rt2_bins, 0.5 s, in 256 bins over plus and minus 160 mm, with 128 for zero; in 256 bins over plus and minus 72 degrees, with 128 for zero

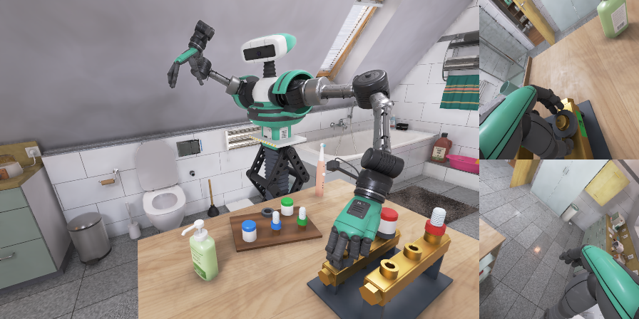R 430 32 1396, 0 0 -100, 100 0 0, 96, tips 15 -12 123, 21 106 124, 4 106 125, -13 107 122, -28 104 102. L 306 715 1006, 0 0 -100, -97 -22 0, 52, tips 14 -14 124, 24 -80 125, 6 -80 125, -10 -40 65, -21 -38 58. Base. Camera 678 972 1393, -41 -85 -34, -89 46 -7

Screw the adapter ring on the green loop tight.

0 128 128 128 128 128 128 0 128 128 128 128 128 128 128 128 128 128 128 128 128 128 128 129 128 126 127 127 156 146 129 124 128 128 133 128 127 133 128 128 128 128 128 127 129 128 128 128
